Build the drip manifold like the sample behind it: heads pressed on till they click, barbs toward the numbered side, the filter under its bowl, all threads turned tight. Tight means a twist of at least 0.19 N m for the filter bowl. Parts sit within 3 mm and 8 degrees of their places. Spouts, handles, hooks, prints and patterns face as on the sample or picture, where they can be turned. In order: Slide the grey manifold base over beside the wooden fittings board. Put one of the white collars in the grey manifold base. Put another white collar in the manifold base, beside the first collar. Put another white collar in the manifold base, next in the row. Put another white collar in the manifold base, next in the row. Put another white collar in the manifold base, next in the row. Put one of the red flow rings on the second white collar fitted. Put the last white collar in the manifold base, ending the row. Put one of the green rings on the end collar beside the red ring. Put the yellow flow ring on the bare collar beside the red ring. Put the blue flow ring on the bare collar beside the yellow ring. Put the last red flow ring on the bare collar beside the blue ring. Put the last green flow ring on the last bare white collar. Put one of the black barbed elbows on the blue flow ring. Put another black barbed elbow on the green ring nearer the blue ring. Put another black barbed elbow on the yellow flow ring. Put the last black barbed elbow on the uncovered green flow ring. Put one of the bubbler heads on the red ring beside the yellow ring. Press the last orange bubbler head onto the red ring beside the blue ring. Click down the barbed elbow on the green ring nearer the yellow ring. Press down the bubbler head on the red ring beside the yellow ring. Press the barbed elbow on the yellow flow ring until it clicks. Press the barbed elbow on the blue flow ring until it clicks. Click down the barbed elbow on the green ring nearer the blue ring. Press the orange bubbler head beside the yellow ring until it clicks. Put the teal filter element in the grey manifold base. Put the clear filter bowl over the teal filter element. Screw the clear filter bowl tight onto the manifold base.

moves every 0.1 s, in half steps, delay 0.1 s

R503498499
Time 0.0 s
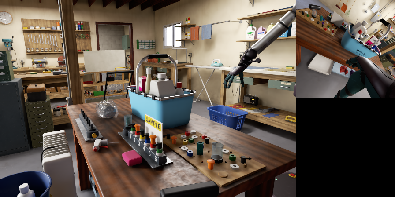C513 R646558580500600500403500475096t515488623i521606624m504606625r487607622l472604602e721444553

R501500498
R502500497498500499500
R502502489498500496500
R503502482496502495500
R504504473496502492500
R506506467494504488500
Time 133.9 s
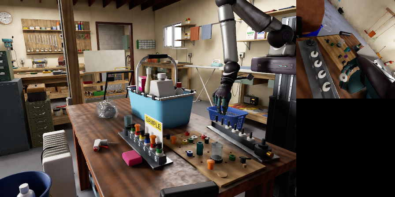C513 R594574492500600500434500425022t515524625i525560626m506562625r490541557l479540552e599435523

R521500558
R514500539501496498500
R509504523
R505510511
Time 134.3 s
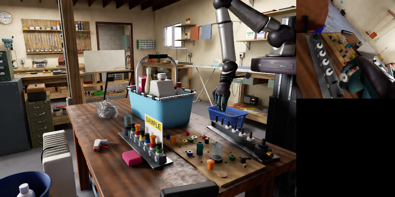C513 R598574503500600500437500422022t515524625i525560626m506561625r490542556l478541551e600436533

R502516504
R502520501
R502520501
R502514501
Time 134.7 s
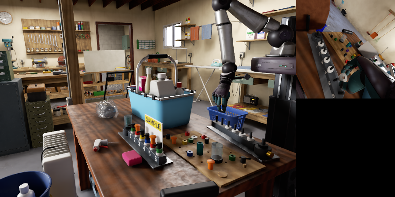C513 R598576505500600500437501422022t515524625i525560626m506561625r490542556l478541551e599438534

R502508501
hold
hold
hold
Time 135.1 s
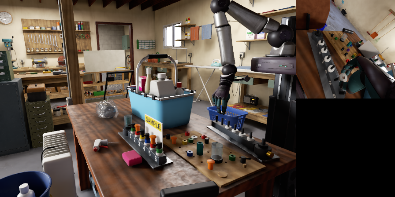C513 R598578505500600500437501422022t515524625i525560626m506561625r490542556l478541551e598440534

hold
Rt501515496r500501500
hold
R503500499
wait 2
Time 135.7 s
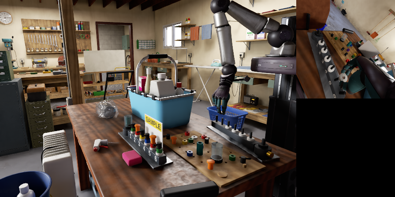C513 R598578505500600500437501422022t514524625i525560626m506562625r490543556l478541551e597440534

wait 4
R500508500496500499500
R501518498493500500500
R501526498492500502500
R501530498494500501500
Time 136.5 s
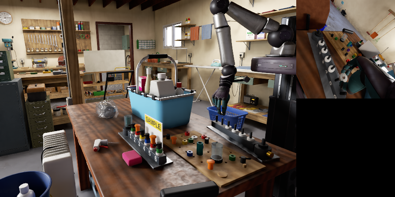C513 R598580504501600499437499422022t514524625i525560626m506562625r490543556l478541551e597442535

R502526501
R502524501
R502524501
R502530501
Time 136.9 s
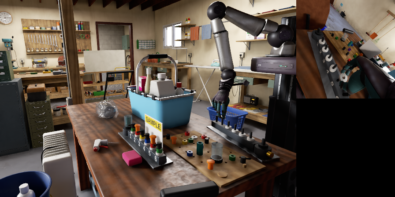C513 R598584504500600496437497422022t514524625i525560626m506562625r490543556l478541551e594448537

R502536501
R502538501
R503534499
R503526499
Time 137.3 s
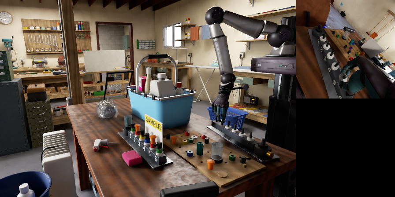C513 R598590504500600496437497422022t514524625i525560626m506562625r490543556l478541551e592455537

R503516499
hold
hold
hold
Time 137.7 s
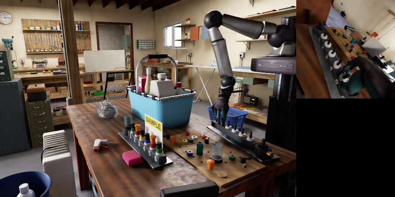C513 R598594504500600496437497422022t514524624i525560626m506562625r490543556l478541551e590459537

R500500500t501507499i499495499m500497499
R500498500t500499500i500499500m500499500
Rt500498500i500502500m500502500
R502498501t500496500i500504500m500504500
R502494501t500494500i501514499m500510500r500499502l500499501
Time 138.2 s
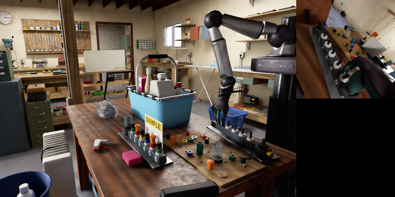C513 R598594504500600496437497422025t514522625i525561626m506562625r490543556l478541551e590458536

R502486501t501496500i499512499r500498504l500498505
R500468500t501501500i499507499r500499503
R496452499500502500500t501504500r500499506
R483442496500506500500l501500502
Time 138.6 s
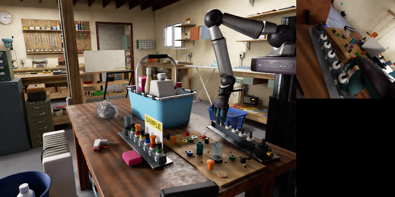C513 R598592504500600496437497422040t515518625i524573625m506572625r490541559l478539555e591456536

R465440491500510500500r500499505
R440450485503518499500r500500502l500500502
R415462478506526499500r500500502l500500502
R394478473506532499500
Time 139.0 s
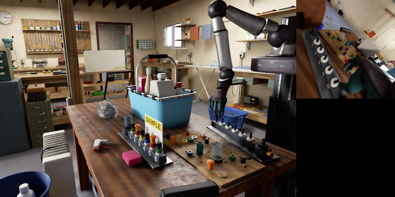C513 R593582503500600497433498426037t515521625i524573625m506572625r490540565l479539557e595445535

R383488473504536501500l501500502
R377494471504536501500
R377496471502536501500l500500501
R386496472502534501500
